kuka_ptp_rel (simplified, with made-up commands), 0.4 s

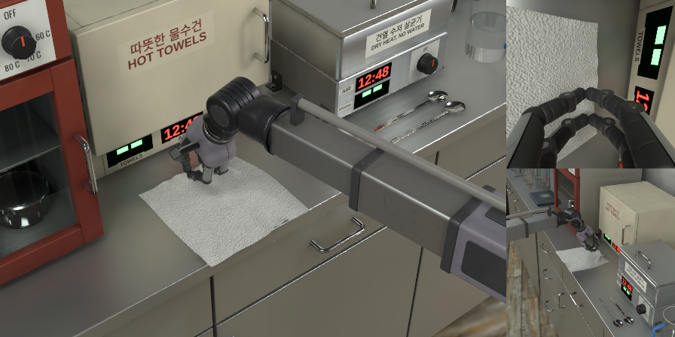R joints -56 142 141 -6 -59 10, 572 721 901, 37 37 -85, 58 63 52, 0, tips 18 -12 147, 18 1 147, -18 4 146, -18 -10 146. Torso joints 780. Camera -611 442 1908, 76 11 -64, 14 -99 -1

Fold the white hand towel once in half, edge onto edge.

PTP_REL {A1 0.12, A2 1.3, A3 1.3, A4 0.37, A5 -0.40, A6 -0.19}
SET_thumb({thumb_x 0.0, thumb_y -2.9, thumb_z 0.2})
SET_index({index_x 0.0, index_y 12.0, index_z -0.3})
SET_middle({middle_x 0.0, middle_y 7.2, middle_z 0.1})
SET_ring({ring_x 0.0, ring_y -1.2, ring_z 0.1})
